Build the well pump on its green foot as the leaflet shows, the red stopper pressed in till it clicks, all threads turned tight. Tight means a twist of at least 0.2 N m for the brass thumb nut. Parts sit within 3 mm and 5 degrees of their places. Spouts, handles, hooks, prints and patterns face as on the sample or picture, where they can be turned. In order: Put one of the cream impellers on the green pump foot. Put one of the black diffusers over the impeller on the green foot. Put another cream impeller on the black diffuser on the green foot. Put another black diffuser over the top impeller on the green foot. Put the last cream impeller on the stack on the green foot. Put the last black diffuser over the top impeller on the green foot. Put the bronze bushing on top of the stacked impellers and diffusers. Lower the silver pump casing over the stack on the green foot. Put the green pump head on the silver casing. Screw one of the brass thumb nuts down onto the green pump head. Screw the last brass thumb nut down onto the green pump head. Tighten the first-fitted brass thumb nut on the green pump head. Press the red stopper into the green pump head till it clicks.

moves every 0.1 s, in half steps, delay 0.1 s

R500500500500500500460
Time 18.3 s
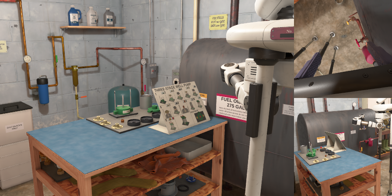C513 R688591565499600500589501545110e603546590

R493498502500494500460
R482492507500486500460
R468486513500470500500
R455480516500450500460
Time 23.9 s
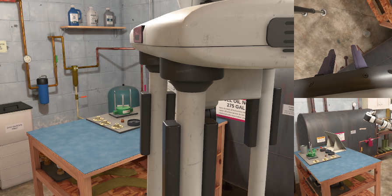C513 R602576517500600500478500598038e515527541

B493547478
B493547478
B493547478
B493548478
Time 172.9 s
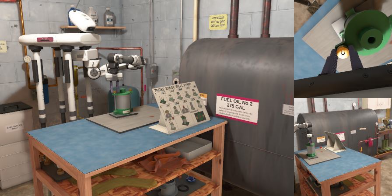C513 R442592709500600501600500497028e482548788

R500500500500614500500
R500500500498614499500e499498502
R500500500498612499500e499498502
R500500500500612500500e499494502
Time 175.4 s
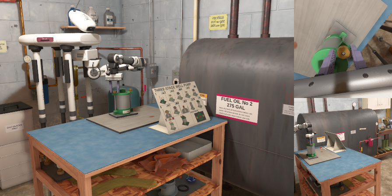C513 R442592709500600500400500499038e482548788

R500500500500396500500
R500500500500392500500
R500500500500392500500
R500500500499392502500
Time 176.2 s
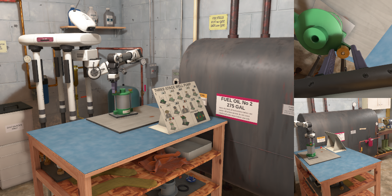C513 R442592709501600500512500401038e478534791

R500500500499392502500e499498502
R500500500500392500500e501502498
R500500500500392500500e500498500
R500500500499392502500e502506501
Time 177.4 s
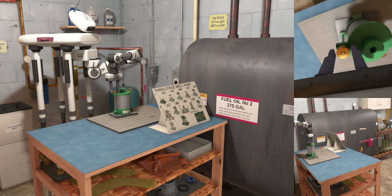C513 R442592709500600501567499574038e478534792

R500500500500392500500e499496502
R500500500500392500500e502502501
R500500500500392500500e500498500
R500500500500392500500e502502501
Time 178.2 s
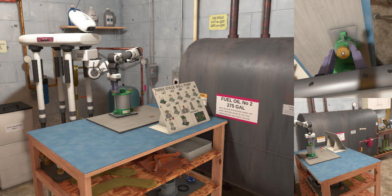C513 R442592709501600501433500574038e476529792

R500500500499496502500
hold
R500500500500500500485
R500500500500502500500
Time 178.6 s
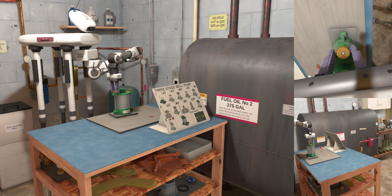C513 R442592709500600500432500573038e476529793

R500500500500504500500
R500500500500508500500
R500500500500520500500
R500500500500554500500
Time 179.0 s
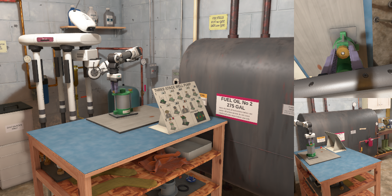C513 R442592709500600500437500578028e477530792

R500500500500588500500e517544490
R500500500500604500494
R500500500500606500500
R500500500498606499500e512546487
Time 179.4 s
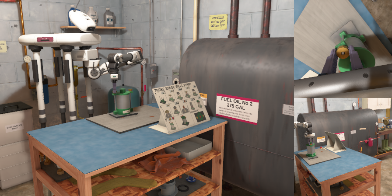C513 R442592709500600501503499600028e480539791

R500500500498608499500
R500500500500608500500
R500500500500608500500
R500500500498608499500e501510496
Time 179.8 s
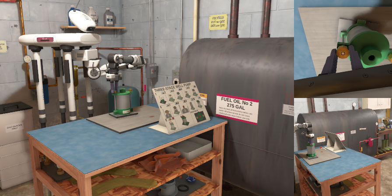C513 R442592709500600501573499568028e482548788

R500500500498608499500
R500500500500606500500e497490500
R500500500501606498500
R500500500501608498500e500494503
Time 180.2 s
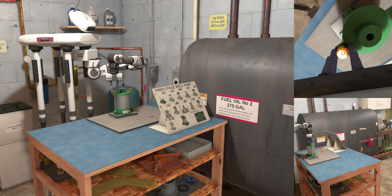C513 R442592709500600501600500496028e482548788

R500500500500608500500e499494502
R500500500498608499500e499498502
R500500500498608499500e499498502
R500500500498608499500
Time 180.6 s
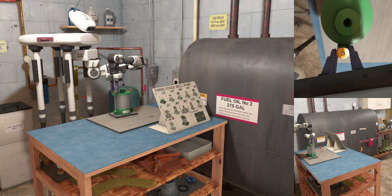C513 R442592709500600501567501425028e482548789

R500500500498608499500e498492503
R500500500498608499500
R500500500498608499500e501510496
R500500500500608500500e500500500
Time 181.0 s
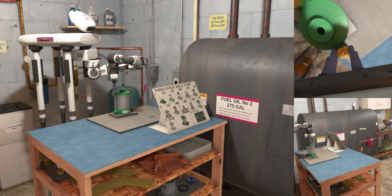C513 R442592709500600501493501400028e483549788

R500500500500606500500
R500500500498606499500e498492503
R500500500498608499500e499498502
R500500500500608500500e499494502
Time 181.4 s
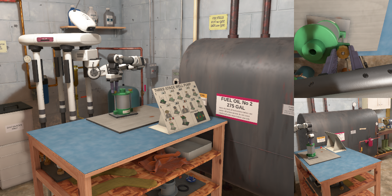C513 R442592709500600500425501434028e482548788

R500500500500608500500e499496502
R500500500500608500500
R500500500500600500500
R500500500500564500500
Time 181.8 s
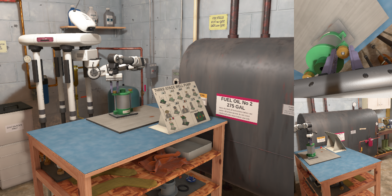C513 R442592709500600501401500512028e483551788

hold
R500500500500504500500
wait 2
R500500500500498500510
hold
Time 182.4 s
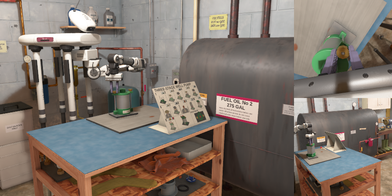C513 R442592709500600501401500517028e483552787

R500500500500492500500
R500500500500480500500
R500500500500444500500
R500500500500410500500
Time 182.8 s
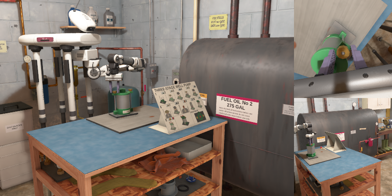C513 R442592709500600501400500496038e483550788

R500500500500392500500
R500500500500388500500
R500500500500388500500
R500498500500388500500e484448511
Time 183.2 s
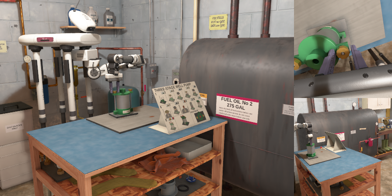C513 R442593709500600501426501432038e481541790

R500500500500388500500
R500500500499388502500e490472507
R500500500499388502500e495490504
R500500500499388502500e500504500
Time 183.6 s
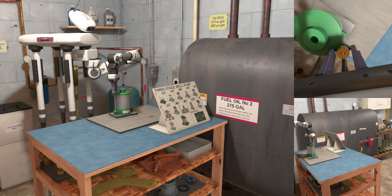C513 R442592709500600501510500401038e478534792

R500500500500388500500e500500500
R500500500500388500500e500500500
R500500500500388500500e498496499
R500500500500388500500e500500500
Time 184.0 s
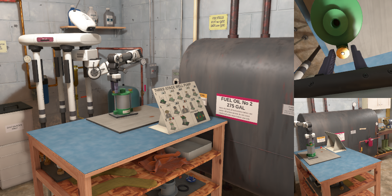C513 R442592709500600501574500432038e478534792

R500500500500388500500e499496502
R500500500499388502500e498500499
R500500500499388502500e499498502
R500500500500388500500e504510498
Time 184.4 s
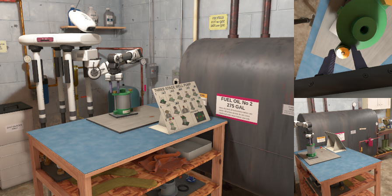C513 R442592709500600500600500508038e478533792

R500500500500388500500e500500500
R500500500500388500500e501504498
R500500500500388500500e497492500
R500500500500388500500e501504498
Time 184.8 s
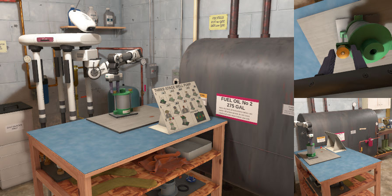C513 R442592709500600501561499579038e478534792

R500500500500388500500e499496502
R500500500499396502500e501506498
R500500500500434500500e505512496
R500500500500476500500
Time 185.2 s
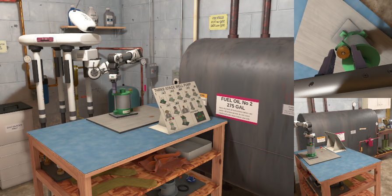C513 R442592709500600500489500599038e479535792

hold
hold
R500500500500502500482
hold
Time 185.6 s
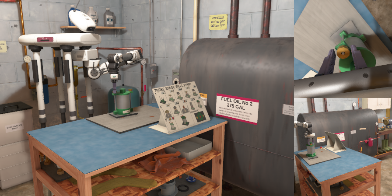C513 R442592709500600500486500599038e479535791

R500500500500508500500
R500500500500520500500
R500500500500556500500
R500500500500592500500
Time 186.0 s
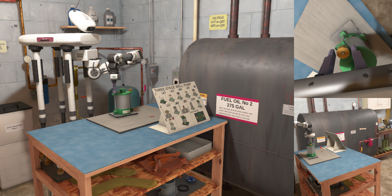C513 R442592709500600500506500600038e480538791

R500500500500608500500e514548488
R500500500501612498500
R500500500500612500500
R500500500500612500500e504516495
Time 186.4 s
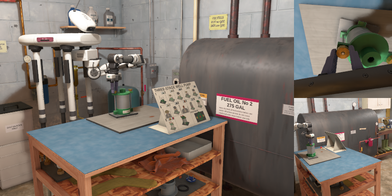C513 R442592709500600501570499572028e482547789

R500500500500612500500
R500500500500614500500e500500500
R500500500498614499500e497494500
R500500500498612499500e500502500
